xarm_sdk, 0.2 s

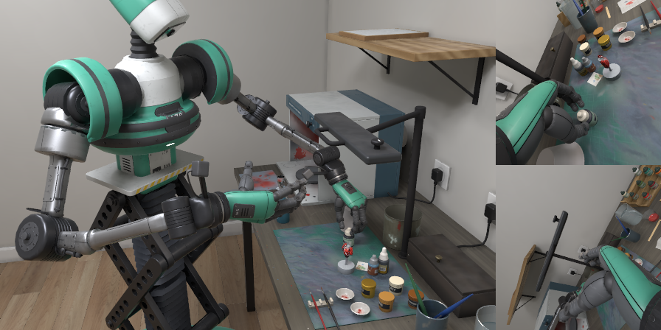R 452 -73 366, -19 97 15, 94 23 -26, 96, tips 15 -12 123, 21 106 124, 4 106 125, -13 107 122, -28 104 102. L 457 308 60, 0 -2 -100, -97 26 -1, 28, tips 15 -25 124, 24 -68 125, 7 -68 125, -10 -40 66, -21 -39 59. Camera 890 -748 708, -56 74 -37, 81 59 -4
right.set_servo_cartesian([452.1, -73.0, 366.2, -59.3, -72.4, -18.4])
right.set_gripper_position(850)
right.move_thumb(15.0, -12.0, 123.1)
right.move_index(21.1, 105.6, 124.2)
right.move_middle(4.0, 106.3, 125.3)
right.move_ring(-12.5, 106.7, 121.6)
right.move_little(-28.1, 104.4, 102.2)
left.set_servo_cartesian([457.1, 307.9, 60.3, -179.4, -1.2, -105.2])
left.set_gripper_position(248)
left.move_thumb(15.1, -25.1, 124.1)
left.move_index(23.6, -68.2, 124.8)
left.move_middle(6.5, -68.1, 124.9)
left.move_ring(-9.7, -40.4, 65.7)
left.move_little(-21.0, -38.9, 59.2)

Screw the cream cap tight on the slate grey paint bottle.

right.set_servo_cartesian([452.2, -73.3, 366.2, -59.3, -72.4, -18.4])
left.set_servo_cartesian([457.9, 310.1, 60.0, -179.7, -1.5, -77.1])
left.set_gripper_position(246)
left.move_thumb(14.4, -25.7, 124.2)
left.move_index(23.4, -67.6, 124.8)
left.move_middle(6.5, -68.3, 125.0)
left.move_ring(-9.9, -40.3, 65.3)
left.move_little(-20.7, -38.9, 59.2)
